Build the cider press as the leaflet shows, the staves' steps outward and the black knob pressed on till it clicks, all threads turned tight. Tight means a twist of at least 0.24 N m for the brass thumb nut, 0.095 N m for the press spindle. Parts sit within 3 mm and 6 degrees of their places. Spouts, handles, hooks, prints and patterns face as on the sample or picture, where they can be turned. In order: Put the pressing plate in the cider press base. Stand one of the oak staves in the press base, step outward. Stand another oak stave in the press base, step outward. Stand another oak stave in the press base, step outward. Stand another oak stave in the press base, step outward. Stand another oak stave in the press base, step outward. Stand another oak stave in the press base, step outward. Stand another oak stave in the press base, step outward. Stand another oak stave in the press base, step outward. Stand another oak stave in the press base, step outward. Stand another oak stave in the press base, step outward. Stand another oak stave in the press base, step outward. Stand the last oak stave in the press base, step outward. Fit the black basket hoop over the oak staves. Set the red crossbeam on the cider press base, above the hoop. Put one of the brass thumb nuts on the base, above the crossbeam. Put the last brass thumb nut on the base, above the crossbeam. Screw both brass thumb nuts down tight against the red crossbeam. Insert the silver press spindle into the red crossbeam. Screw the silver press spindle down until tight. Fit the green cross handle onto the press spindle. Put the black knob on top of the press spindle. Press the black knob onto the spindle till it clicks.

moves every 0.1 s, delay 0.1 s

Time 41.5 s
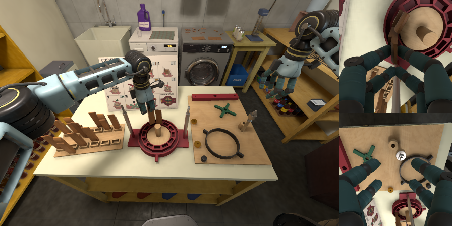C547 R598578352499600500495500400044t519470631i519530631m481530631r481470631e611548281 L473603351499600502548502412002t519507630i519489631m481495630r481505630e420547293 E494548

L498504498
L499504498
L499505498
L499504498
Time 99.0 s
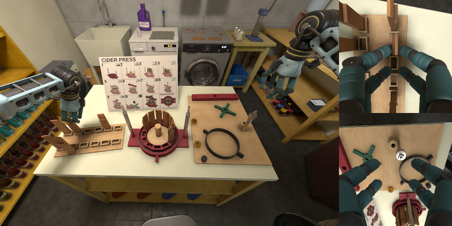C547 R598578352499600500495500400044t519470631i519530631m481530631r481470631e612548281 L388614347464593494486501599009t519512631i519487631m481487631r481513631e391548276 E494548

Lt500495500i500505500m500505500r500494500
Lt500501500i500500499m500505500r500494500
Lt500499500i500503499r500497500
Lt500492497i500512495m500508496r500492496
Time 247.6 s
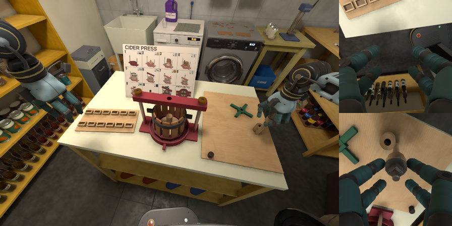C549 R603608335501600501518500402027t519479631i519523631m481521631r481479631e622549261 L418576317500600500594500466044t519530631i519470631m481471631r481529631e376541256 E496550

Rt500511495i500482493m500487494r500513494
Rt500518491i500470485m500478488r500522488
Rt500521490i500467483m500476487r500524487
Rt500522490i500466483m500482490r500518490
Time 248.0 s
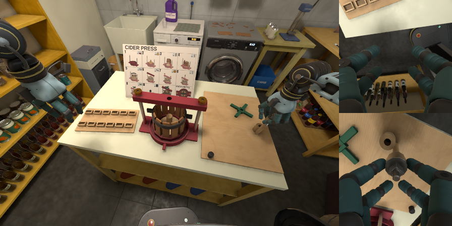C549 R603608335501600501518500402024t519481631i519521631m481508626r481492627e622549261 L418576317500600500594500466044t519530631i519470631m481471631r481529631e376541256 E496550

Rm500485492r500515492
Rt500522491
R499499499
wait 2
R500486499
R499471499
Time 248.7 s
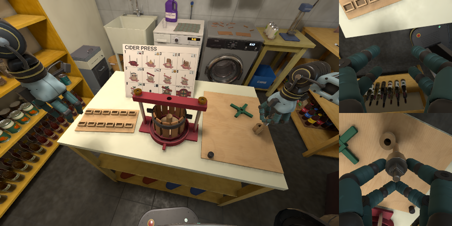C549 R603608335501600500518500402023t519481631i519521631m481505626r481495626e622549261 L418576317500600500594500466044t519530631i519470631m481471631r481529631e376541256 E496550

R493450500500496500500
R483437501500490500500
R465435505500479499500e491483520
R447442508500468499500e486481530
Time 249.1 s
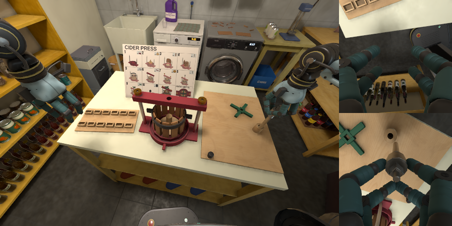C549 R600593336500600501524501403023t519481631i519521631m481505626r481495626e622547261 L418576317500600500594500466044t519530631i519470631m481471631r481529631e376541256 E496550

R433452511500459499500e480479538
R427460512499454500500e475480542
R424464512499453500500e470479543
R424466512500452500500
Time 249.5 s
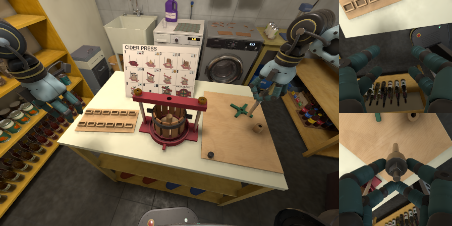C549 R580578340501600500564500423023t519481631i519521631m481505626r481495626e617541272 L418576317500600500594500466044t519530631i519470631m481471631r481529631e376541256 E496550

R423466511500452500500
R423466511500452501500
R423465510500452501500
R423466509500452501500e446475533
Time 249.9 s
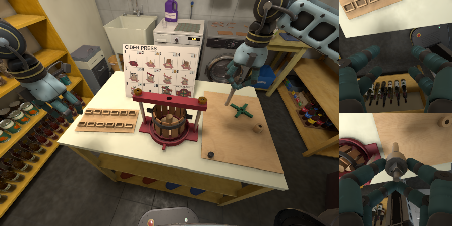C549 R555567344501600500595499467023t519481631i519521631m481505626r481495626e604534286 L418576317500600500594500466044t519530631i519470631m481471631r481529631e376541256 E496550

R423466506500453501500e442472527
R423466503501453501500e438468521
R424465498501453501500e436470515
R424466493501453501500e436475510
